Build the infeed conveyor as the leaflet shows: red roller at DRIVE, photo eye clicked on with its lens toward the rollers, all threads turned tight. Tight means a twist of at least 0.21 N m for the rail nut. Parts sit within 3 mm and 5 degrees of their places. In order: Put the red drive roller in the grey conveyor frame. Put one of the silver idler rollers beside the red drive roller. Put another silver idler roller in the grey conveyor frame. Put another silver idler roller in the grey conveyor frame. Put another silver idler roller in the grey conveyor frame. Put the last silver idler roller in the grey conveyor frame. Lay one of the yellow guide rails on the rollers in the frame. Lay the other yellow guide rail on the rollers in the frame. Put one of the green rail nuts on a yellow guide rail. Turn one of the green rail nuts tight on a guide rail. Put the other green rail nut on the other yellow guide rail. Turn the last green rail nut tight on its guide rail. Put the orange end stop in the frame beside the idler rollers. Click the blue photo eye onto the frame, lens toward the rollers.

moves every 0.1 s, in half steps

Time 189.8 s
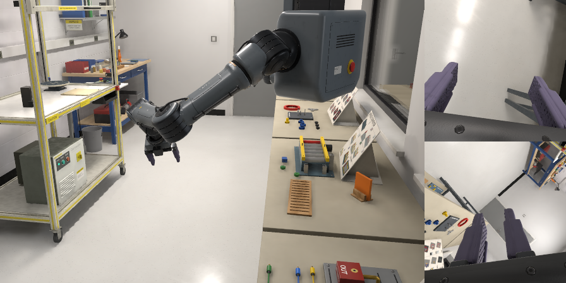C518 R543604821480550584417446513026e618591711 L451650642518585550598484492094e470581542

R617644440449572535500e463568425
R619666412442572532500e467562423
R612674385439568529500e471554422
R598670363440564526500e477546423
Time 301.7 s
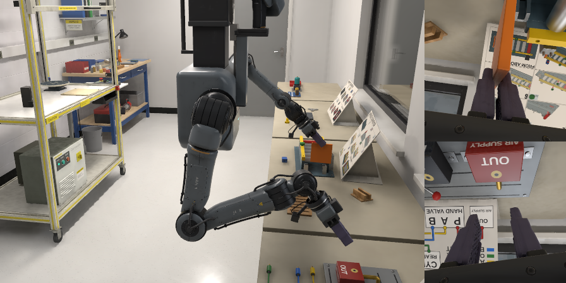C518 R600668521561577481512515598040e484661537 L635663731568571480528500596010e530563752

L479518543500482500500
L489524523500490500500
L495522510
L499512501
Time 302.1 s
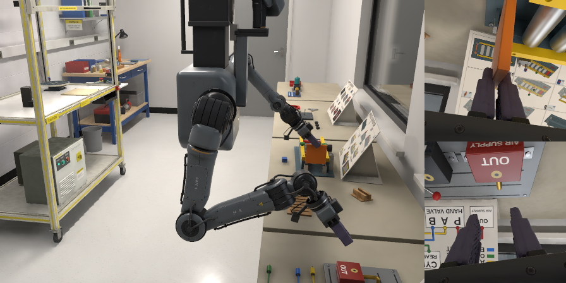C518 R600668521561577481512515598040e484661537 L631667739570571488516500599010e530563752

hold
hold
hold
L503500500
L503502500
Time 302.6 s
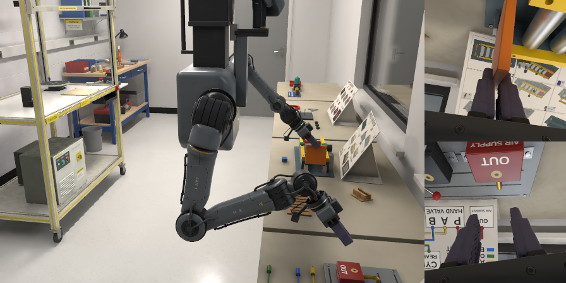C518 R600668521561577481512515598040e484661537 L631668739570571488516500599010e530564752

L503504500
L503506500
L500508500
L500510500
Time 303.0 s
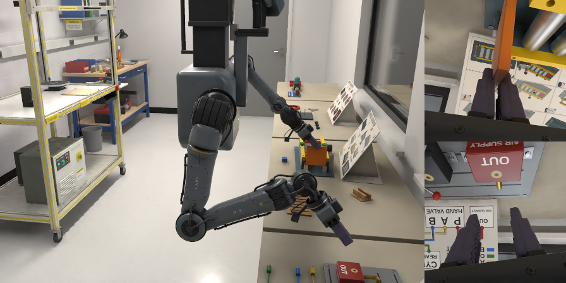C518 R600668521561577481512515598040e484661537 L631670739570571488517500599010e531565752

L500510500
L500510500
L500510500
L500510500
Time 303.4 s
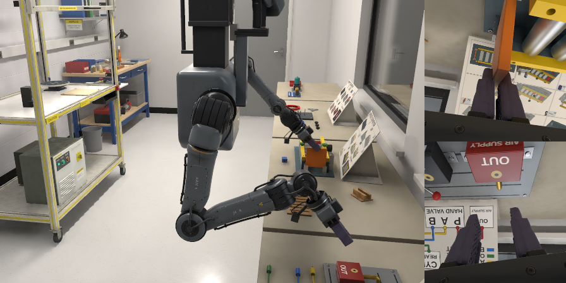C518 R600668521561577481512515598040e484661537 L631672739570571488517500599010e531567752

L500508500
L501508501
L500510500
L500510500
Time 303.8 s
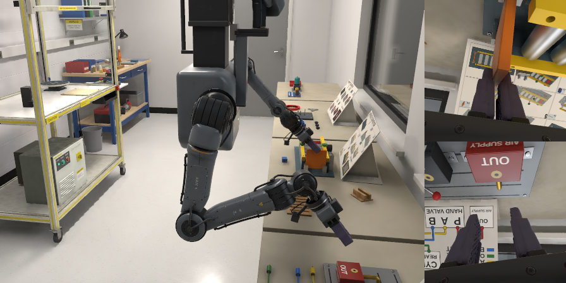C518 R600668521561577481512515598040e484661537 L631674739570571488517500599010e532569752

L500510500
L500510500
L500510500
L500508500
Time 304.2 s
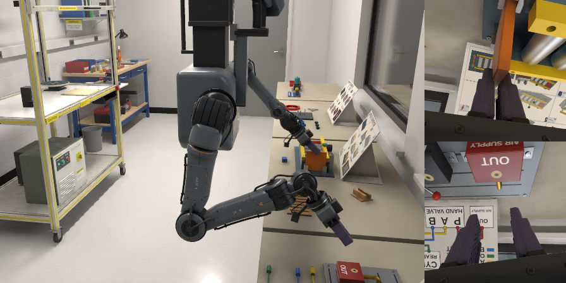C518 R600668521561577481512515598040e484661537 L631677739570571488517500599010e532571752

L500508500
L500510500
L500510500
L501510501
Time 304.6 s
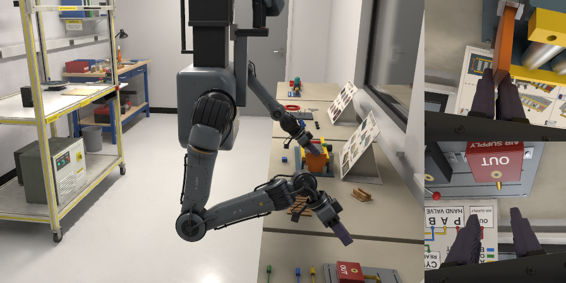C518 R600668521561577481512515598040e484661537 L631679739570571488516500599010e533573752

L501510501
L500508500
L500506500
hold
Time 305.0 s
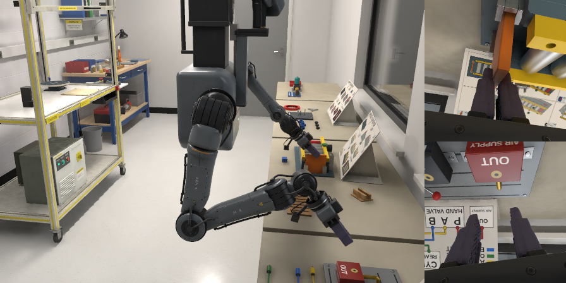C518 R600668521561577481512515598040e484661537 L631681739570570488517500599010e533574752

hold
L500500500500500500500
hold
hold
hold
L500500500500500500514
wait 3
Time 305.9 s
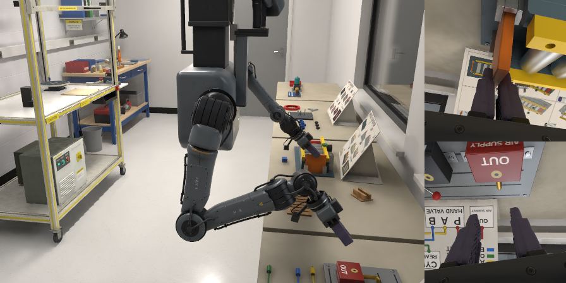C518 R600668521561577481512515598040e484661537 L631681739570570488517500599015e533574752

hold
hold
hold
L497488500
L494472500501500501500
